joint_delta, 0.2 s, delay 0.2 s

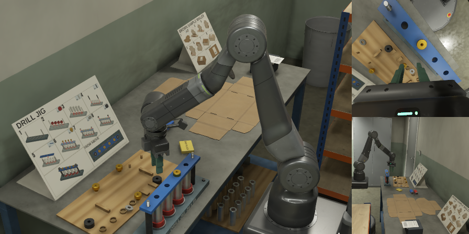R joints -21 31 97 0 52 -29, 486 95 162, 0 0 -100, -77 64 0, 34. Torso joints 490. Base. Camera -183 1198 1147, 41 -75 -53, -88 -48 0

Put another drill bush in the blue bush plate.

R505634411500453496506 B500500500
